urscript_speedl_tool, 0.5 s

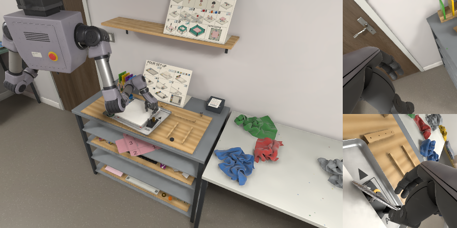R -127 896 1188, -18 96 -22, 96 11 -27, 31, tips 15 23 124, 22 69 125, 5 70 125, -11 40 66, -27 37 59. L -836 767 1511, -2 100 -9, -20 -9 -98, 57, tips 15 -11 124, 24 -82 125, 5 -83 126, -11 -40 66, -27 -38 60. Base. Camera 1019, 1 61 79, 100 -2 0

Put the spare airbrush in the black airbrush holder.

speedl(in_tool([0.026, 0.014, 0.081, 0.02, 0.01, -0.01]), a=5) # right
rq_move(175) # right
set_thumb([0.000, 0.002, 0.000]) # right
set_index([0.000, 0.000, 0.000]) # right
set_middle([0.000, 0.000, 0.000]) # right
set_ring([0.000, 0.000, 0.000]) # right
set_little([0.000, 0.000, 0.000]) # right
speedl(in_tool([0.000, 0.000, 0.000, 0.00, 0.00, 0.00]), a=5) # left
rq_move(104) # left
set_thumb([0.000, 0.000, 0.000]) # left
set_index([0.000, 0.000, 0.000]) # left
set_middle([0.000, 0.000, 0.000]) # left
set_ring([0.000, 0.000, 0.000]) # left
set_little([0.000, 0.000, 0.000]) # left
set_base([0.000, 0.000, 0.000])
